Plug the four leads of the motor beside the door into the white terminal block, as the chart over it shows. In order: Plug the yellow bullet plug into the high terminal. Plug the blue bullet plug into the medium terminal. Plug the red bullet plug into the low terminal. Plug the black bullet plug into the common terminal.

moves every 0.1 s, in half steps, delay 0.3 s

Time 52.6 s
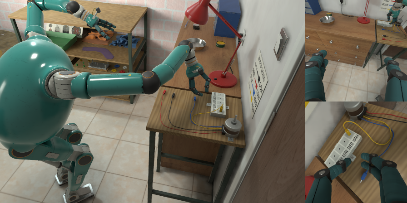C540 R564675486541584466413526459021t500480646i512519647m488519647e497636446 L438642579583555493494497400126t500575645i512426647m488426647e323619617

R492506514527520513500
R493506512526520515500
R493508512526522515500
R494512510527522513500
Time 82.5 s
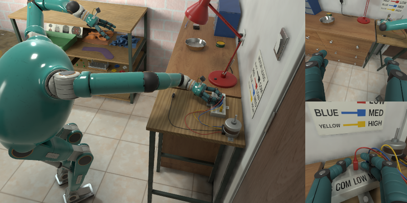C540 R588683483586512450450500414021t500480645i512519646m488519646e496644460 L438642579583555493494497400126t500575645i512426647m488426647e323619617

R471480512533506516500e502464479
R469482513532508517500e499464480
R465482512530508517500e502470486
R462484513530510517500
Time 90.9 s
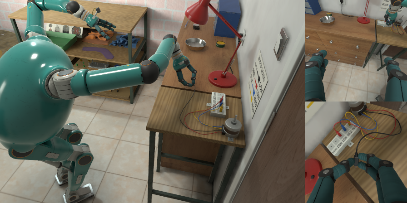C540 R553671499553575460420527446006t500489645i512512646m488511647e496628452 L438642579583555493494497400126t500575645i512426647m488426647e323619617

R550502495472484484500e497504518
R551504493470484483500e499504519
R551504493470486483500
R548510494470486483500
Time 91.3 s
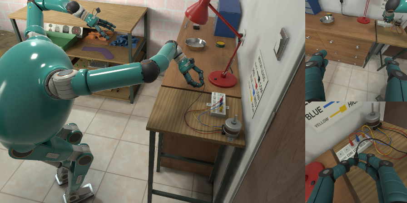C540 R564671497567558454432523431006t500489645i512512646m488511647e495629456 L438642579583555493494497400126t500575645i512426647m488426647e323619617

R546512493467488484500
R544514492467490484500
R542516493467490484500
R537518494467490486500
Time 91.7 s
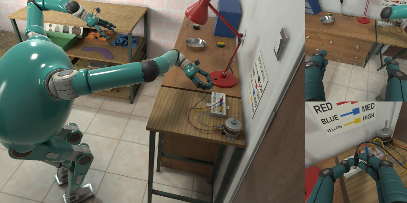C540 R575671496578538450442513420006t500489645i512512646m488511647e495631461 L438642579583555493494497400126t500575645i512426647m488426647e323619617

R535520495469490487500
R531524493480494492500
R525528491
R515518495498498499500
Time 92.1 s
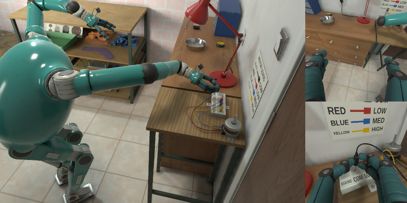C540 R584674494584516449448497414006t500489645i512512646m488511647e495638466 L438642579583555493494497400126t500575645i512426647m488426647e323619617

hold
hold
hold
hold
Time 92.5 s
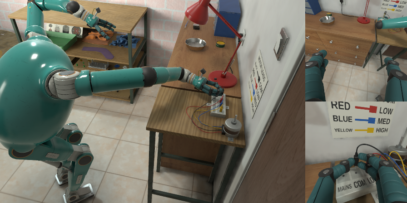C540 R589678493586510450450493414006t500489645i512512646m488511647e494645470 L438642579583555493494497400126t500575645i512426647m488426647e323619617

R497508501499502502500
R496514500
R497516501
R501512498
R503510497
R506510496
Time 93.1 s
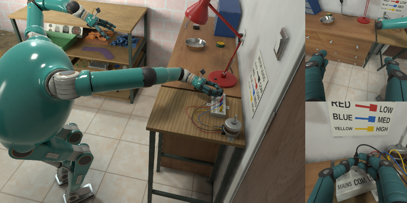C540 R588680493585511449450492414006t500489645i512512646m488511647e494645470 L438642579583555493494497400126t500575645i512426647m488426647e323619617

R504512500t500525487m500477488
R500514500
R500516500
R500518500
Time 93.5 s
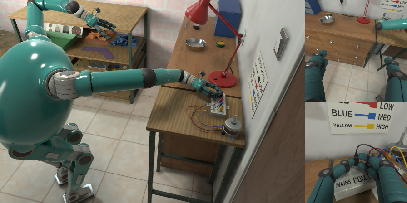C540 R589682492585511449450492414006t500489645i512512646m488511647e493647471 L438642579583555493494497400126t500575645i512426647m488426647e323619617

R500514500
hold
hold
R500506500t500513494i500489496m500488495
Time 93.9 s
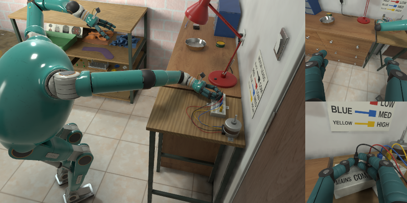C540 R589684492585510449450493414006t500489645i512512646m488510647e493649472 L438642579583555493494497400126t500575645i512426647m488426647e323619617

R500502500t500499500i500499500m500499500
Rt500499500i500501500m500501500
R503500499t500498500i500503500m500503500
R506494496507502499500t500498500i500503500
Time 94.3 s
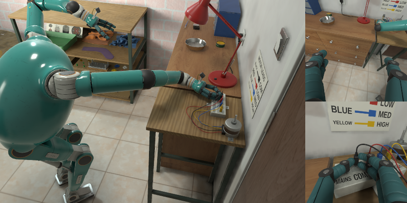C540 R589685492585510449450493414006t500488645i512512646m488511647e493649472 L438642579583555493494497400126t500575645i512426647m488426647e323619617

R507486494515504495500
R505486493512502496500i500501500m500501500
Ri500499500
R500500500
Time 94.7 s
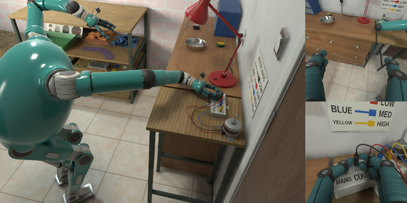C540 R589684492585511449449494414012t500485645i512515647m488514647e493649472 L438642579583555493494497400126t500575645i512426647m488426647e323619617

hold
hold
Rt500499500i500501500m500502500
Rt500505500i500495500m500493499
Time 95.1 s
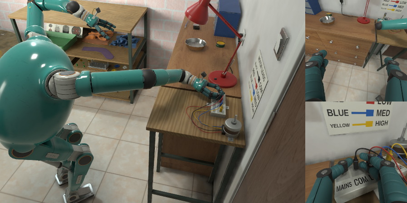C540 R590683492585513449448500414013t500484645i512515647m488514647e494648470 L438642579583555493494497400126t500575645i512426647m488426647e323619617

Rm500493499
Rt500505500i500495500
Rt500499500i500494500m500499500
Ri500495500m500499499
Rt500503499i500499500m500497499
Rt500515494i500494496m500490496
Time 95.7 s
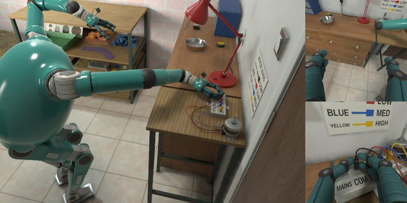C540 R590683492585513449448500414008t500487646i512511647m488512647e494648470 L438642579583555493494497400126t500575645i512426647m488426647e323619617

Rt500525488i500486492m500482492
Rt500529483i500479488m500476488
Ri500479489
R500504500
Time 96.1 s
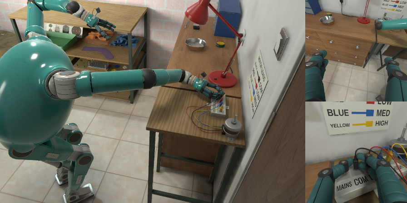C540 R590683492585513449448500414006t500487646i512509647m488512647e494648470 L438642579583555493494497400126t500575645i512426647m488426647e323619617

R500508500
R500514500
R500520500500500500500
R500526500
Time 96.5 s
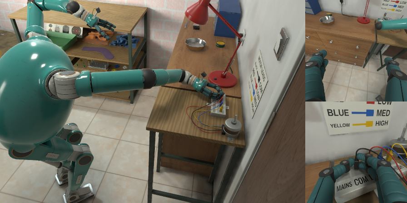C540 R590683492585512449448500414004t500489645i512509646m488511647e493648471 L438642579583555493494497400126t500575645i512426647m488426647e323619617

R500530500
R500526500
R500522500
hold
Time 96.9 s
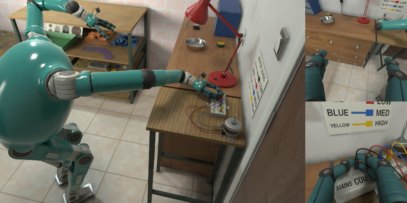C540 R590684492585511449448500414004t500489645i512509646m488511647e493649472 L438642579583555493494497400126t500575645i512426647m488426647e323619617

hold
R500512500
R500502500
R500498500
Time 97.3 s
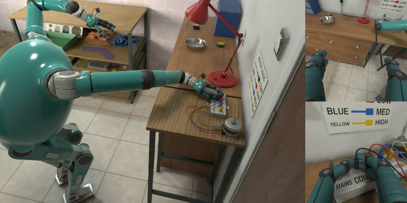C540 R590684492585511448448500415004t500489645i512509646m488511647e493650472 L438642579583555493494497400126t500575645i512426647m488426647e323619617

R500496500
hold
hold
hold
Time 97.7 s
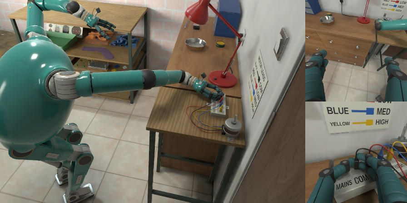C540 R590684492585512449448500414004t500489645i512509646m488511647e493649471 L438642579583555493494497400126t500575645i512426647m488426647e323620617

hold
R500494500
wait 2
R500496500t500524487i500482491m500479490
R500498500t500512494i500493496m500490495
Rt500497499i500505500m500503499
R497498501t500492501i500510501m500507500
R495498502t500491501i500510501m500507500
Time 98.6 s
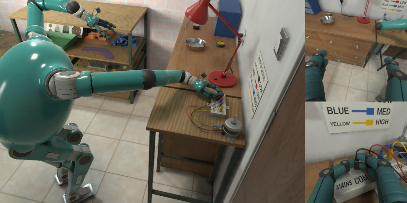C540 R590684492585513449448500414004t500489645i512509646m488511647e493649471 L438642579583555493494497400126t500575645i512426647m488426647e323619617

R490500504t500492501m500506500
R481500509t500497500i500502500m500502500
R469498518
R460494524t500501500
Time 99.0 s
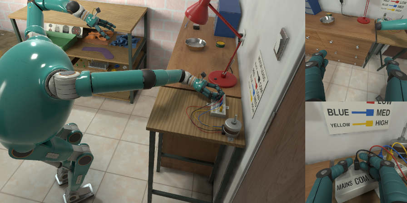C540 R590683492585512449448500414017t500483645i512516647m488517647e493648471 L438642579583555493494497400126t500575645i512426647m488426647e323619617

R457490526e499478502
R472492515
R491498505500500500500
R500500500
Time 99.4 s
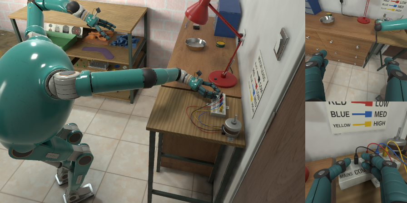C540 R584682496585512449449500414022t500479646i512519647m488519647e494646470 L438642579583555493494497400126t500575645i512426647m488426647e323619617

hold
R497496503t500496500i500504500m500504500
R477472514t500488500i500512500m500512500
R458446524t500480500i500520500m500520500
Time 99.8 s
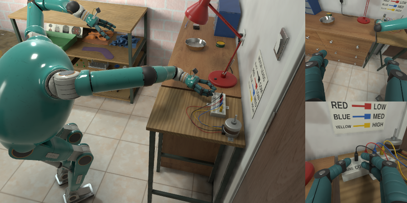C540 R580681498585512449449500414022t500480646i512519647m488519647e494644470 L438642579583555493494497400126t500575645i512426647m488426647e323619617

R455432525t500475500i500525500m500525500
R463430522t500473500i500528500m500527500
R473438517t500477499i500524499m500524499
R479446513t500485499i500516499m500516499
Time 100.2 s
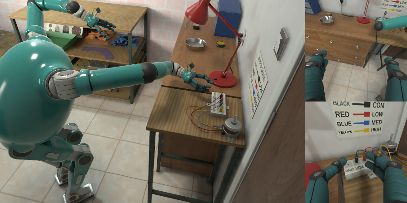C540 R574673501585512449449500414050t500466646i512532647m488533647e494639469 L438642579583555493494497400126t500575645i512426647m488426647e323619617

R485454509
R489462506t500497500m500503500e492468503
R495480502e495478507
Re498494504
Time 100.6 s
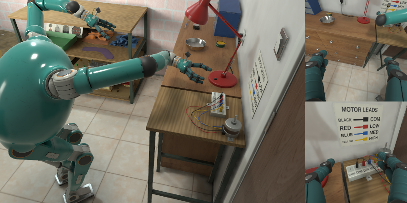C540 R568660505585513449449500414102t500440645i512559647m488559647e493631468 L438642579583555493494497400126t500575645i512426647m488426647e323619617

R502502501498500499500
hold
hold
hold
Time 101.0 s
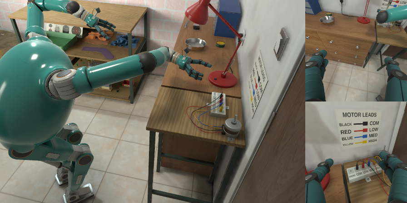C540 R567656505585512449449500414106t500438645i512560647m488561647e493627469 L438642579583555493494497400126t500575645i512426647m488426647e323620617

hold
hold
hold
hold
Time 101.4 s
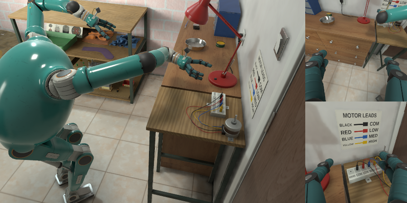C540 R567656505585512449449500414106t500438645i512560647m488561647e493627469 L438642579583555493494497400126t500575645i512426647m488426647e323620617

hold
hold
hold
hold
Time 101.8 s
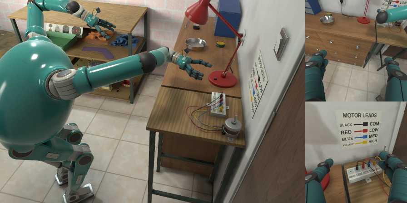C540 R567657505585512449449500414106t500438645i512560647m488561647e493627469 L438642579583555493494497400126t500575645i512426647m488426647e323620617

done
